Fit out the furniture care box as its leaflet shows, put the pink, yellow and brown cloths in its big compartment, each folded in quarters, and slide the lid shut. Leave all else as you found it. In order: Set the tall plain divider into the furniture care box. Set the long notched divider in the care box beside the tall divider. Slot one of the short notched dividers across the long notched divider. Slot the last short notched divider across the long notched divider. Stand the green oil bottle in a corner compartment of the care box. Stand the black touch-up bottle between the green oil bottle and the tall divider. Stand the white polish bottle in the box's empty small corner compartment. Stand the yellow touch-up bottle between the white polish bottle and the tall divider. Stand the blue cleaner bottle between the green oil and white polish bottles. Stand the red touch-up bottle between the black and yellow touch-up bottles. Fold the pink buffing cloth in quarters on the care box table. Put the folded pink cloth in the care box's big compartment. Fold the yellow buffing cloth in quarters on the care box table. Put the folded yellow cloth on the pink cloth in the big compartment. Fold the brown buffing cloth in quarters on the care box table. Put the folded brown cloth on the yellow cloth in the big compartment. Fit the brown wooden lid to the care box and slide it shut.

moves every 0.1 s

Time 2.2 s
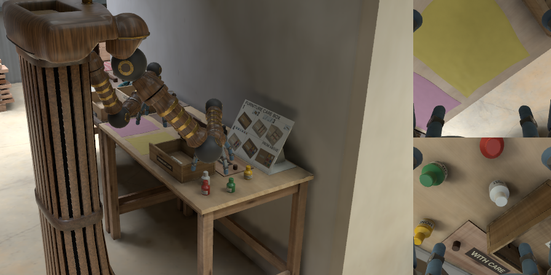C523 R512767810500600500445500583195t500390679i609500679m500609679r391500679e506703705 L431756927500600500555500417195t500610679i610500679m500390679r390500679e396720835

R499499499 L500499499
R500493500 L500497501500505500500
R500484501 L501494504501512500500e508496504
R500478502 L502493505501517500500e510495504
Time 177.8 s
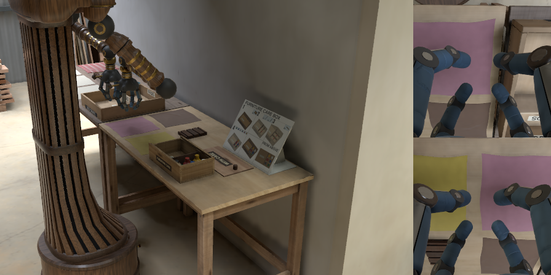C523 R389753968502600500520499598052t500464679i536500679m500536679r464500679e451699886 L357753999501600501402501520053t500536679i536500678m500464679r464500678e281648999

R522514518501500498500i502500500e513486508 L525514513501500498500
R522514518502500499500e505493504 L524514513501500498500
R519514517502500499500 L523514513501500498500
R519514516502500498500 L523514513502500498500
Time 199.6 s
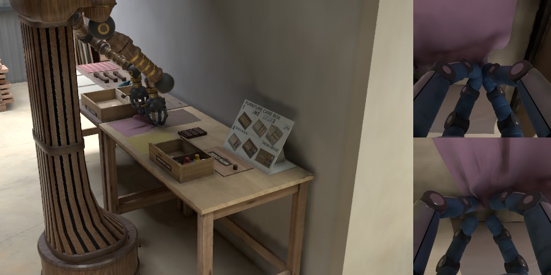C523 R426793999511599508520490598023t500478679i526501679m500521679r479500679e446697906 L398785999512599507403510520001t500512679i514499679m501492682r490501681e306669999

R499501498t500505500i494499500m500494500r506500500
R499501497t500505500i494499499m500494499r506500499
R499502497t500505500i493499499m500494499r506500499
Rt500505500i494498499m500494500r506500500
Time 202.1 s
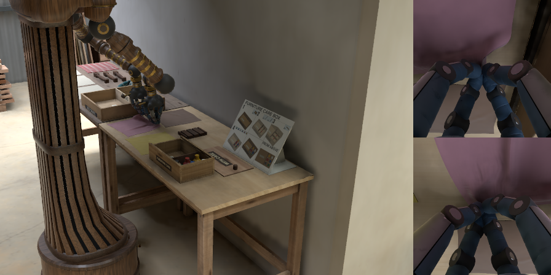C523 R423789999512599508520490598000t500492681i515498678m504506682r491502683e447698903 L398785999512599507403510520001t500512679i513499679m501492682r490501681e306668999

R495489493
R497492495
Rt500510494i491502495m496489490r515498489
hold
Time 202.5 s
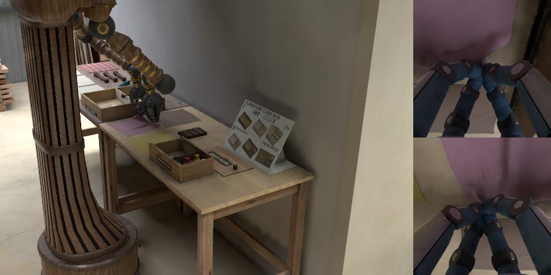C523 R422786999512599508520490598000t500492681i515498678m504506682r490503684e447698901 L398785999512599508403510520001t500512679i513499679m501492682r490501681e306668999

hold
R498497497t500504497i497501499m497493495r509496493
R496494495i498500499
R495492494
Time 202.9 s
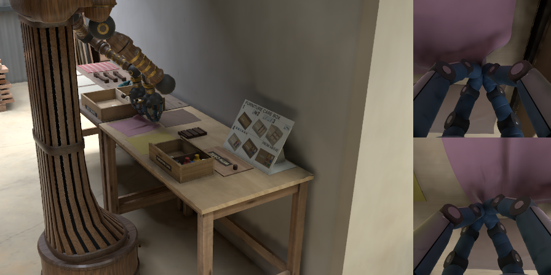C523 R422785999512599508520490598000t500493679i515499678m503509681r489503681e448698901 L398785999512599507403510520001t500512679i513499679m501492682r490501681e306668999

R495492495
R496493495m498493496r509497495e503497501
R496493495t500504498
hold
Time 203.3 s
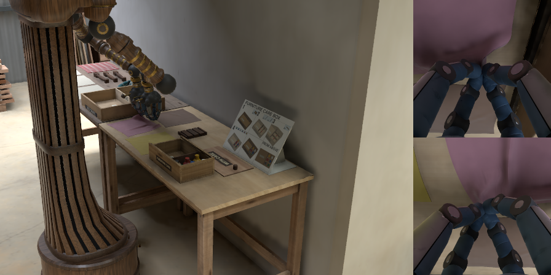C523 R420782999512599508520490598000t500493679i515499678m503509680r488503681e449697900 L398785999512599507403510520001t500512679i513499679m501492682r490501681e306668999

R499498498
hold
hold
R502497495499494501500t500503498i498500499
R504495492498487501500t500497499i502500500m499500498r502497497
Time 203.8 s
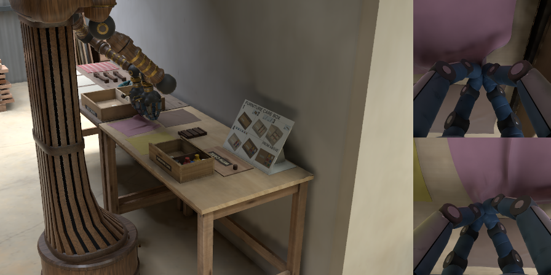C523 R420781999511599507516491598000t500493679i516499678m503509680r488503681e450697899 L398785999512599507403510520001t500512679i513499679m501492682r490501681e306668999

R505494490498485501500t500485500i510500501m499512499r488497500
R504495490498485502500t500480500i514501501m499517498r480498499
R505495491498485502500t500481500i512501501m499520500r482499499
R505494491498486502500t500490500m499513501r489500499e513487499
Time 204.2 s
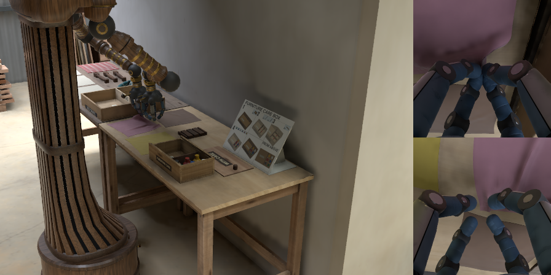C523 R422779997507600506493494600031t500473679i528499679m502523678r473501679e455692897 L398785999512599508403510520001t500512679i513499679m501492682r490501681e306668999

R503494491498486502500m499507501e513486500
R504495491497485502500m499502500r499500500
R505495490497485502500m499501500
R505494490498486502500
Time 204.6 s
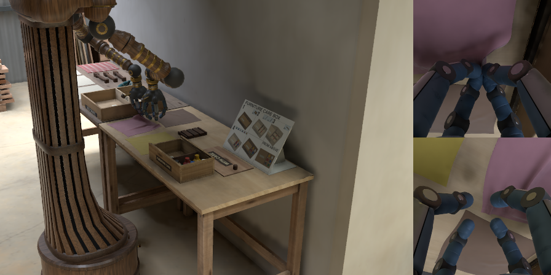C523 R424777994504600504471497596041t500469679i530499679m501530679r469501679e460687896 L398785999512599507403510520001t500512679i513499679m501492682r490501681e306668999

R504494491498486502500t500501500i499501500m499500500r501499500
R503495491498485502500
R504495491498485501500
R504495491498487501500
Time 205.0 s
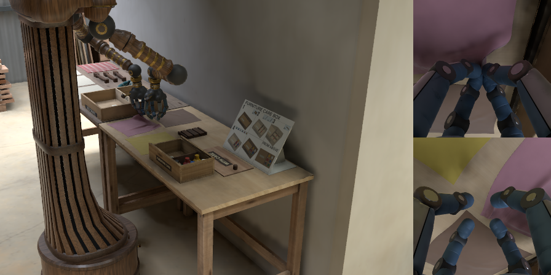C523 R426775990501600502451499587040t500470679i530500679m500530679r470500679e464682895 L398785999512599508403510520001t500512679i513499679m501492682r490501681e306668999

R503496494498492501500
hold
hold
hold
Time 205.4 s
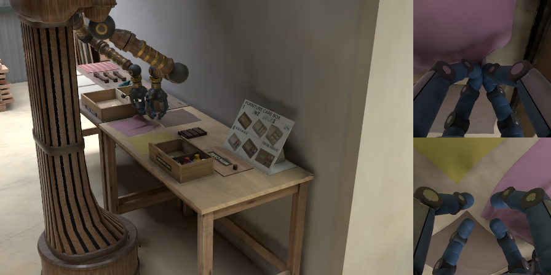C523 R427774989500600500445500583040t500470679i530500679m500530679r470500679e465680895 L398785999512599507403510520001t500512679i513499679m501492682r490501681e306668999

hold
Ri501500500
Rt500489504i517500505m500511504r483500505
Rt500467507i556500507m500537508r449500507
Rt500440504i582500497m500561504r407500491
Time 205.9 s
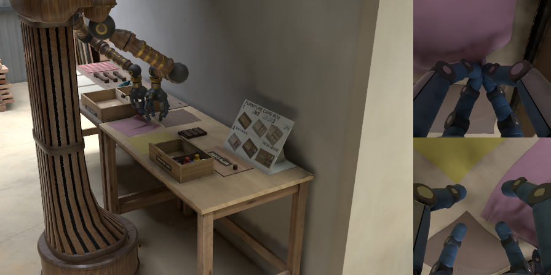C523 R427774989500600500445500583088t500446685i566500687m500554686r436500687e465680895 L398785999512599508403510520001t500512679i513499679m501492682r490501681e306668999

Rt500437496i592500475m500564496r410500477
Rt500457493m500545492r443500477
Rr478500487
Rt500493497i511500491r487500490
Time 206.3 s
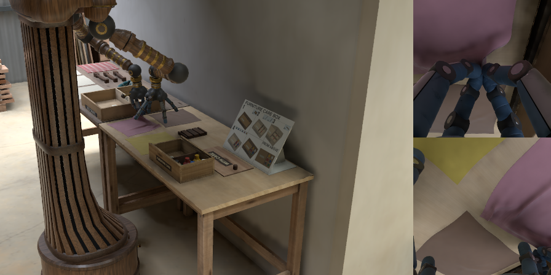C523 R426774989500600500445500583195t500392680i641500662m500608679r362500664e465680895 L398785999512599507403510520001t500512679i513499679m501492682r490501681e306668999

Rt500497499i506500495
hold
Rt500503500m500499500
R499500500t500512500m500493500
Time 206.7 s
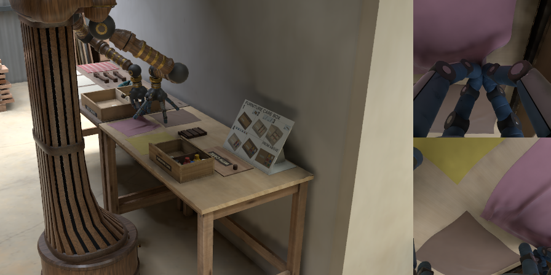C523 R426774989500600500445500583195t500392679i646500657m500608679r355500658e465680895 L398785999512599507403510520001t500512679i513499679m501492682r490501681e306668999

R499502501t500512500m500488500 L499499499498500499500
R499502502t500510500m500489500 L499499499497500498500
R499502503t500506500m500489500 L499499499497500498500
R499502503t500505500m500489500 L499499499497500498500
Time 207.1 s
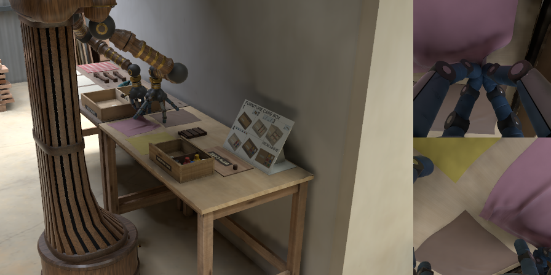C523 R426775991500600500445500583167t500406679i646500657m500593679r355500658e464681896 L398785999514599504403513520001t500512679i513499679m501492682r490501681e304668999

R499502503t500505500m500489500 L500499499497500498500
R500501503t500506500m500489500 L500499499497500498500
R500502503t500507500m500489500 L500499499497500498500
R500502502t500508500m500489500 L499499499498500498500
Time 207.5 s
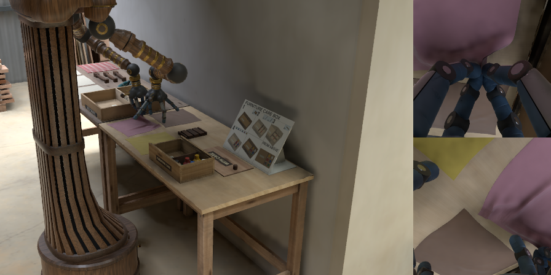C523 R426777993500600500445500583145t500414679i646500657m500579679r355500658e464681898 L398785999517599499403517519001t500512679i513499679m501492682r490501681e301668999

R499502502t500508500m500489500 L499499499498500498500
R499502503t500508500m500489500 L499499499497500498500
R499502503t500508500m500488500 L499500499497500498500
R499502503t500508500m500488500e499498506 L500500499497500498500
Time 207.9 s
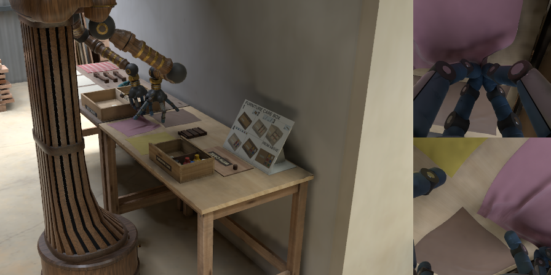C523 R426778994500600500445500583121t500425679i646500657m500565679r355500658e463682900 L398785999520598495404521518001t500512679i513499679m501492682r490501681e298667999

R499502503t500508500m500488500 L499499499497500498500
R500502502t500509500m500488500 L499499499497500498500
R500502502t500511500m500487500 L499499499497500498500
R499502503t500512500m500487500
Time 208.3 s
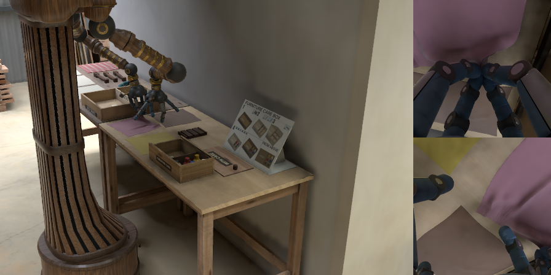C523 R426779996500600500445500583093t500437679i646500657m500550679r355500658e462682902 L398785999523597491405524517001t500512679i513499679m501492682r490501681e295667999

R499502503t500512500m500487500
R499502502t500513500m500487500
R500501502t500513499m500487499
R500501503t500513499m500487499
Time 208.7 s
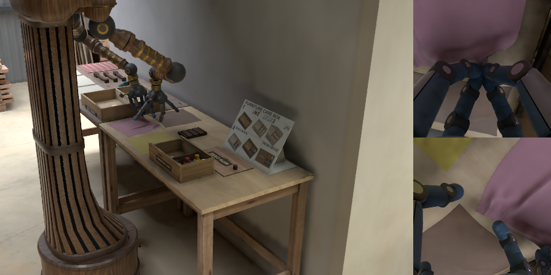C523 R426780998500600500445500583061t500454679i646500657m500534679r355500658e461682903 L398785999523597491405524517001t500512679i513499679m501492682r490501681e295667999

R499502503t500513500m500494500
R498502503t500511500m500495500
R499502503t500512500
R500502503t500501499m500495498
